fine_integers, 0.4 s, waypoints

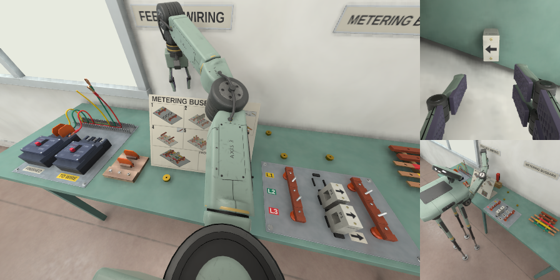R 838 282 219, 14 5 -99, -36 93 0, 55. Base. Head 12 45. Camera 236 17 500, 69 15 -71, 21 -98 0
83797,28241,21916,-5557,29429,416,5485,0,0,0,2091,7842

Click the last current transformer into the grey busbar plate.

83994,28638,7519,-5405,28902,505,5482,3,-16,1,2089,7841
